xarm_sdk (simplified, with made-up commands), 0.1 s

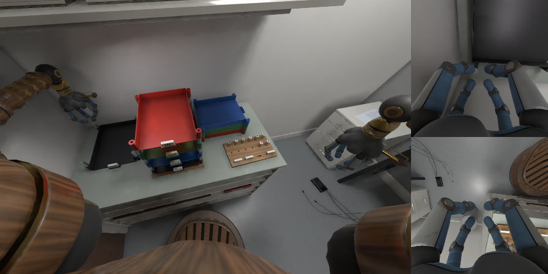R 437 -561 214, -9 -10 -99, 35 93 -12, 38, tips 0 -29 179, 28 0 179, 0 29 179, -29 0 179. L 641 782 149, -1 2 -100, -37 -93 -1, 37, tips 0 29 178, 28 0 178, 0 -27 178, -27 0 178. Base. Head 5 54. Camera 108 7 768, 59 5 -81, 9 -100 0
right.set_servo_cartesian([437.3, -561.0, 214.3, -173.1, -2.8, 159.0])
right.set_gripper_position(166)
right.move_thumb(0.0, -29.0, 178.6)
right.move_index(28.2, -0.4, 179.0)
right.move_middle(0.0, 28.7, 179.0)
right.move_ring(-28.8, -0.1, 178.9)
left.set_servo_cartesian([641.1, 781.6, 148.8, -179.2, 0.7, -21.9])
left.set_gripper_position(160)
left.move_thumb(0.0, 28.9, 178.3)
left.move_index(28.4, -0.2, 178.2)
left.move_middle(0.2, -27.4, 178.0)
left.move_ring(-27.4, 0.5, 178.2)
base.move(0.0, 0.0, 0.0)
head.move(5.3, 53.7)

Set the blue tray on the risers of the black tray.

right.set_servo_cartesian([437.5, -561.0, 213.5, -173.0, -2.8, 159.0])
right.move_index(28.5, -0.5, 179.2)
right.move_middle(0.0, 28.7, 179.3)
right.move_ring(-28.4, 0.5, 179.2)
left.set_servo_cartesian([628.6, 739.6, 160.7, -178.5, 2.3, -15.1])
left.set_gripper_position(161)
left.move_thumb(0.0, 29.2, 178.4)
left.move_index(29.1, -0.3, 178.1)
left.move_middle(0.2, -27.6, 178.1)
left.move_ring(-28.2, 0.5, 178.3)
base.move(0.0, 0.1, 0.0)
